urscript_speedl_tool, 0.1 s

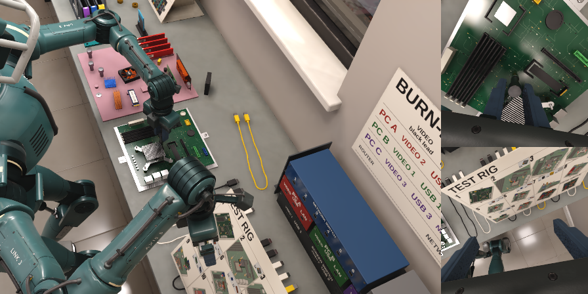R 54 807 383, 17 98 4, 22 0 -98, 110. L -68 1105 853, 0 100 0, 76 0 -65, 25. Base. Camera 1170, 9 80 59, 99 -11 0

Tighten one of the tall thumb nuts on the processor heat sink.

speedl(in_tool([0.000, 0.000, 0.000, 0.00, 0.00, 0.00]), a=5) # right
rq_move(0) # right
speedl(in_tool([0.000, 0.000, 0.000, 0.00, 0.00, -1.87]), a=5) # left
rq_move(197) # left
set_base([0.000, 0.000, 0.00])
